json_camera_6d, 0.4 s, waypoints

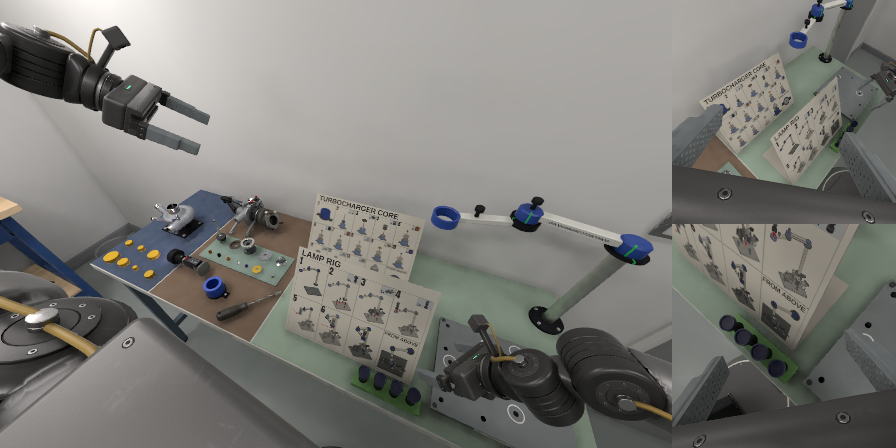R 237 304 548, -30 32 90, 87 -28 40, 110. L -262 -176 465, 80 27 53, 20 72 -67, 110. Base. Camera 823, 0 -75 -67
{"right": {"position": [0.237, 0.304, 0.548], "rotation": [-0.381, -0.904, 0.194, 0.873, -0.283, 0.397], "gripper": 0.110}, "left": {"position": [-0.262, -0.176, 0.465], "rotation": [0.559, -0.644, -0.521, 0.201, 0.716, -0.669], "gripper": 0.110}, "base": [0.000, 0.000, 0.000]}

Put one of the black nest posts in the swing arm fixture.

{"right": {"position": [0.223, 0.388, 0.544], "rotation": [-0.486, -0.841, 0.238, 0.834, -0.365, 0.414], "gripper": 0.110}, "left": {"position": [-0.262, -0.176, 0.465], "rotation": [0.559, -0.644, -0.522, 0.201, 0.716, -0.668], "gripper": 0.110}, "base": [0.000, 0.000, 0.000]}
